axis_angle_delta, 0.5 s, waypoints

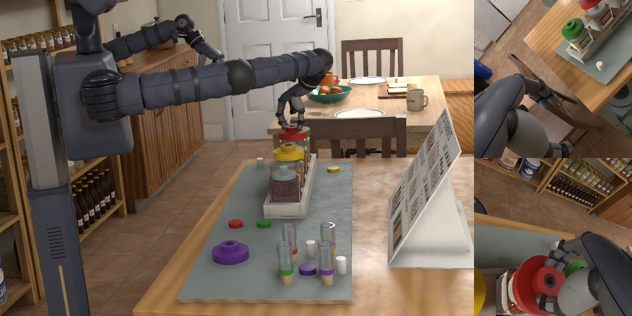R 607 -21 194, 0 0 -100, -55 84 0, 36, tips 16 20 125, 25 71 125, 7 72 125, -10 43 56, -22 42 51. L 462 411 285, 1 0 -100, -76 64 -1, 56, tips 16 -11 124, 23 -82 126, 6 -82 125, -10 -40 66, -21 -39 59. Base. Camera 29 -1897 669, 20 94 -28, 97 -23 -8

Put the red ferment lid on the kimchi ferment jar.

right position: 0.0 0.1 -1.9; rotation: -0.76 0.64 -0.12 0.5; gripper: 2.1; thumb: 0.3 3.4 -1.1; index: -0.3 -1.6 -0.4; middle: -0.1 -1.7 -0.6; ring: 0.0 0.0 0.1; little: 0.1 -0.1 0.1
left position: 0.0 0.0 0.0; gripper: 5.6; thumb: 0.1 0.0 0.0; index: 0.0 0.0 0.0; middle: 0.0 0.0 0.0; ring: 0.0 0.0 0.0; little: 0.0 0.0 0.0
base: 0.0 0.0 0.0
